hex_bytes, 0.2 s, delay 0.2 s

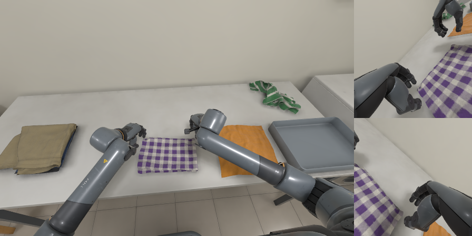R 87 591 433, 0 100 -1, -18 1 98, 38, tips 17 20 124, 26 74 125, 6 74 125, -15 74 121. L -175 604 395, 6 99 12, -32 13 -94, 38, tips 16 -20 123, 26 -74 124, 6 -74 125, -15 -74 121. Base. Head -7 49. Camera 1488, 0 75 66, 100 0 0

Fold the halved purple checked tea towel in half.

8828158948287FE87B9B680080080080080080080080080080080080084073585673C7CB6E79B1800800800800800800800800800800800800800800800800800
